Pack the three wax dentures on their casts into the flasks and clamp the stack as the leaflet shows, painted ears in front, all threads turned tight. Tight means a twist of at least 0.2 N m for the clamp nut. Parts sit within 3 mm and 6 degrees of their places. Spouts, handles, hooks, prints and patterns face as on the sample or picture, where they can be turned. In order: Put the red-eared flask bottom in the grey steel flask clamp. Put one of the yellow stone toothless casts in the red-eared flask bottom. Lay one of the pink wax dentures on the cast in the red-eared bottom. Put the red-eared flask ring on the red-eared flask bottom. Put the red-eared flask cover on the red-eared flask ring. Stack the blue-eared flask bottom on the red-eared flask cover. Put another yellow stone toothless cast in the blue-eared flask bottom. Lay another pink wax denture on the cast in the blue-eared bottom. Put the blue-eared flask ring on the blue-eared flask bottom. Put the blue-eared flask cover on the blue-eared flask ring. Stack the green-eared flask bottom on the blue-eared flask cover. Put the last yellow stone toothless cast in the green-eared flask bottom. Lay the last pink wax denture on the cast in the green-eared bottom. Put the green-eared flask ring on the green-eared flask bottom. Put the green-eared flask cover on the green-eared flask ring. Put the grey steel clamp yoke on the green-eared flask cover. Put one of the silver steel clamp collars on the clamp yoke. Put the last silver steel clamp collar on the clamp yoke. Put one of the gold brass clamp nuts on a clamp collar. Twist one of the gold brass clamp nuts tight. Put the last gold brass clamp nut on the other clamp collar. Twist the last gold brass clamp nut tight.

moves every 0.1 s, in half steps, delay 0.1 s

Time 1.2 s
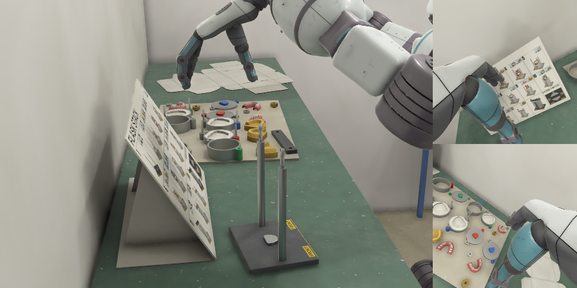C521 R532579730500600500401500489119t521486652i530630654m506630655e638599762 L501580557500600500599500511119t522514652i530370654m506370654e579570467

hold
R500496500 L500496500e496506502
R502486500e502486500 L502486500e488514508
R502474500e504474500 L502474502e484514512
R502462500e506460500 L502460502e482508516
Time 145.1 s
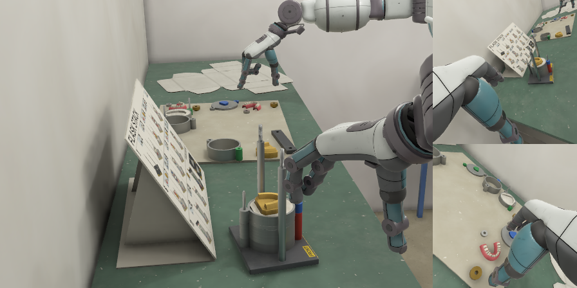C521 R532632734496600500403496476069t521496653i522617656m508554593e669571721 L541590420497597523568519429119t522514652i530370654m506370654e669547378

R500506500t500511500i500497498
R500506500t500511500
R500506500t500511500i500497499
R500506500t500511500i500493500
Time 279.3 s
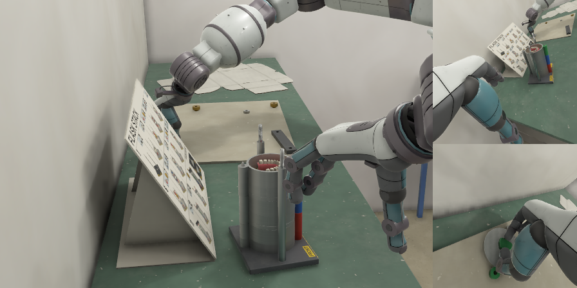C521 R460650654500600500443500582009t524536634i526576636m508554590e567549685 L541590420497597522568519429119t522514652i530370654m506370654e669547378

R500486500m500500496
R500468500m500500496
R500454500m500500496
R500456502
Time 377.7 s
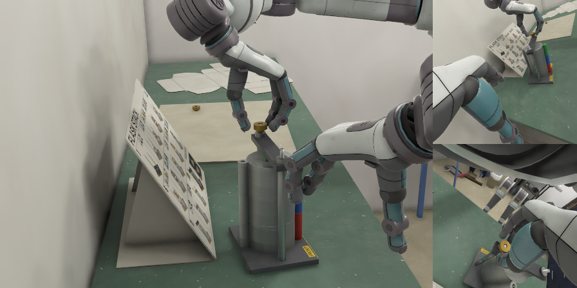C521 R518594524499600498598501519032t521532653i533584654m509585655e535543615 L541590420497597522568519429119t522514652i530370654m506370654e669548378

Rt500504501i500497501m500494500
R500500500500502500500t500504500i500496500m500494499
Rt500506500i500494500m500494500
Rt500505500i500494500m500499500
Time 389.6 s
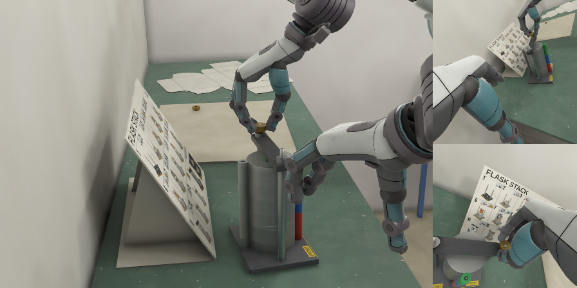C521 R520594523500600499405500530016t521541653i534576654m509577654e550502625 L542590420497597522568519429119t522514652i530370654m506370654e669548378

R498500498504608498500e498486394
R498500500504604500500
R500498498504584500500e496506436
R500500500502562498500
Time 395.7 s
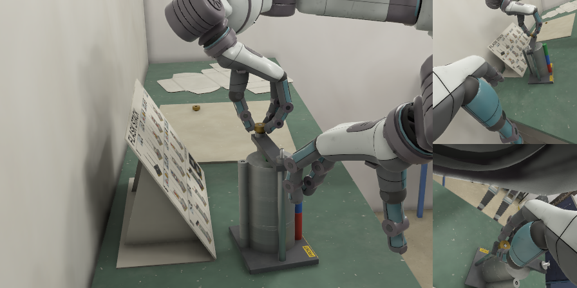C521 R519594524499600499600501503014t523541652i534576655m508576654e536543619 L541590420497597523568519429119t522514652i530370654m506370654e669548378

R500500504498606500500e527490610
R500498504498608500500e535480615
R502500504498608500500e541468609
R502500504496606500500
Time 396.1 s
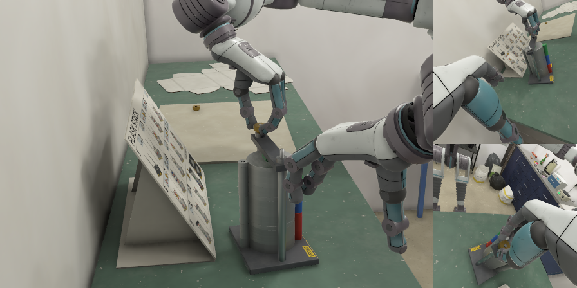C521 R519594524499600501576501436014t523541652i534575655m508576654e540541638 L541590420497597523568519429119t522514652i530370654m506370654e669548378

R502498502496596502500e544446582
R502498502496588502500e544430556
R502498502498578500500e542416536
R502498502498568500500t501529489
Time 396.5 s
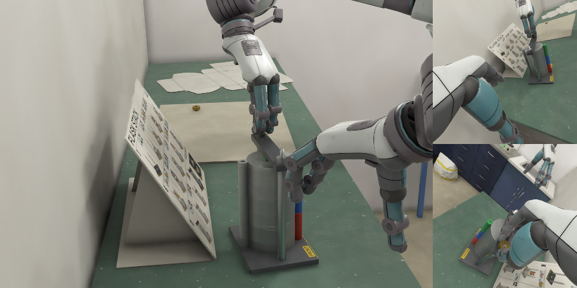C521 R519594524499600501516501401014t523541652i534575655m508576654e549529654 L541590420496597523568519429119t522514652i530370654m506370654e669548378

R502498500498562502500e536408500
R502498502498560502500
R502498502500558500500e535398470
R502498500500556500500e527420469
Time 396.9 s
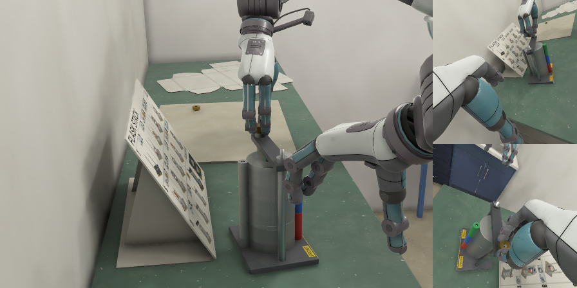C521 R519594524499600500469500405014t522541652i534575655m508576654e557511655 L541590420497597523568519429119t522514652i530370654m506370654e669548378

R502498500500556502500e508468481
R502500500502558502500e487514493
R502500500502566500500e471544491
R502498500500576500500e464550477
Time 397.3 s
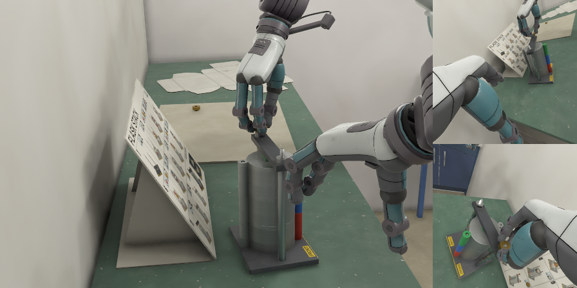C521 R520594524499600500433500426014t521541652i534575655m508576654e558503651 L541590420497597523568519429119t522514652i530370654m506370654e669548378

R502498500500586502500
R502498498502596502500t501529488e477472410
R502498498504602500500
R500498498504606500500e482464377
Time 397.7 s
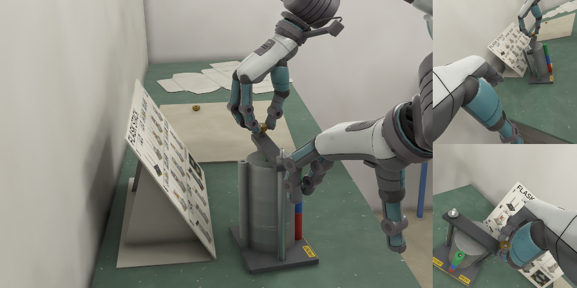C521 R520594524500600499402500478014t522541652i534575655m508576654e552507641 L541590420497597522568518429119t522514652i530370654m506370654e669548378

R500498498502598500500
R502498500504576500500e491482408
R502498500504560500500
R502498500502554500500
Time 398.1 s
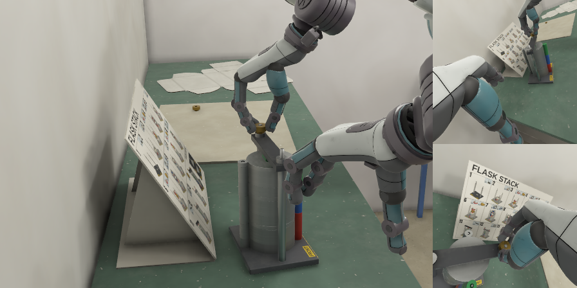C521 R520594523500600499410501544014t519541652i534574655m508576655e549502620 L541590420497597522568519429119t522514652i530370654m506370654e669548378

R502498502502554500500e495500448
R502498502502554498500e499496448
R502498502502554498500e505486447
R502498502502554498500t507530488i497486494
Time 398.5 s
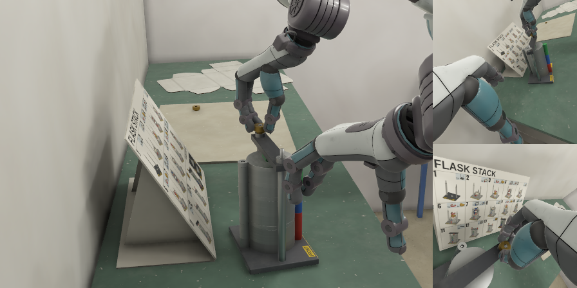C521 R519594523500600499434500575014t517541652i534573654m508577655e548501609 L541590420497597522568519429119t522514652i530370654m506370654e669548378

R502498502500554498500
R502498502500554498500
R504498502500544498500t510530489i497487495m499482492e497506474
R504498502502524498500
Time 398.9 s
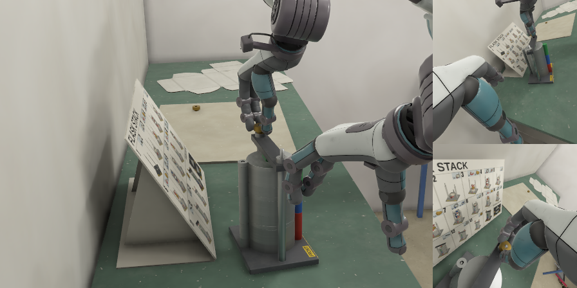C521 R519594523500600499467501594014t515541652i534572654m509578655e547502601 L541590420497597522568519429119t522514652i530370654m506370654e669548378

Rt513530489m499481492
hold
R506498501
Rt508518495i498493498m499489496
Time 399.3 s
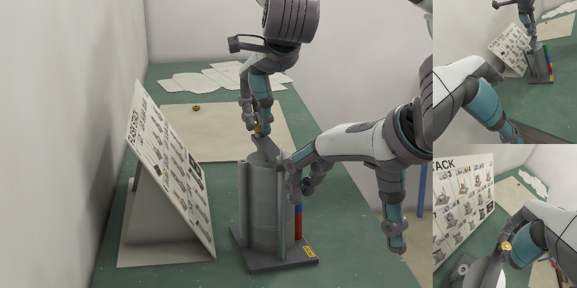C521 R519594523500600500476500597015t515540652i534572654m509578655e548502599 L541590420497597523568519429119t522514652i530370654m506370654e669548378

R506498501498500500500t500502500i500499500m500499500
R506498501498498500500t500499500i500501500m500501500
hold
R506500499500500498500t501500499i499500499m500501499
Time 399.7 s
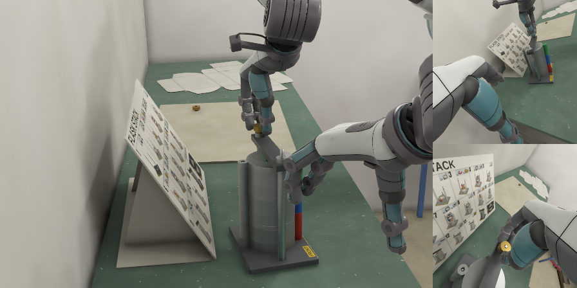C521 R519594523500600499475500597019t514538652i535574654m509580655e548502599 L541590420497597523568519429119t522514652i530370654m506370654e669548378

Rt500500499i499500499
Rt500496500i500503499m500504500
Rt504493501i499508500m500506500
R502500500500492500500t505494501i499509500m500503500
